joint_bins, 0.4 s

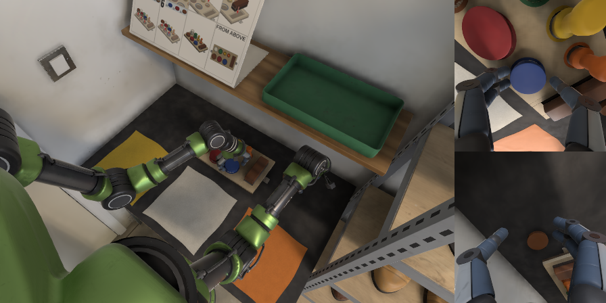R joints 6 23 84 -11 -68 -164, 668 -299 71, 0 0 -100, -93 36 0, 73, tips 0 -46 145, 12 45 146, -12 44 146. L joints -24 16 89 13 -66 159, 576 -23 38, 1 0 -100, 73 -69 1, 64, tips 0 41 146, 12 -40 147, -12 -40 146. Torso joints 599. Base. Camera 131 -308 991, 43 30 -85, 59 -80 1

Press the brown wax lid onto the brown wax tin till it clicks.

128 128 128 128 128 128 149 128 128 128 128 128 128 128 128 128 131 127 148 130 109 126 137 128 129 128 128 127 128 128 127 128 128 128 128 128
